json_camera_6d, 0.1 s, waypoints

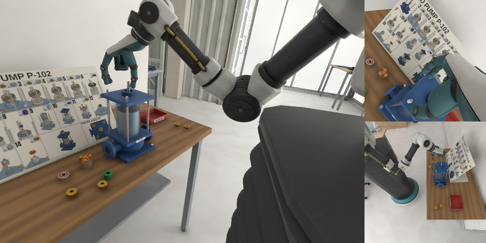R -185 -119 596, -11 91 41, -96 -20 18, 65, tips 15 7 124, 24 87 126, 6 87 125, -10 40 66, -21 39 60. Base. Camera 435, 10 -90 -42
{"arm": {"position": [-0.185, -0.119, 0.596], "rotation": [-0.246, 0.376, -0.893, -0.963, -0.197, 0.183], "gripper": 0.065, "thumb": [0.015, 0.007, 0.124], "index": [0.024, 0.087, 0.126], "middle": [0.006, 0.087, 0.125], "ring": [-0.010, 0.040, 0.066], "little": [-0.021, 0.039, 0.060]}, "base": [0.000, 0.000, 0.000]}

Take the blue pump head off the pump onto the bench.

{"arm": {"position": [-0.177, -0.156, 0.638], "rotation": [-0.319, 0.368, -0.873, -0.942, -0.222, 0.251], "gripper": 0.065, "thumb": [0.015, 0.007, 0.124], "index": [0.024, 0.087, 0.125], "middle": [0.006, 0.087, 0.126], "ring": [-0.010, 0.040, 0.066], "little": [-0.021, 0.039, 0.060]}, "base": [0.000, 0.000, 0.000]}
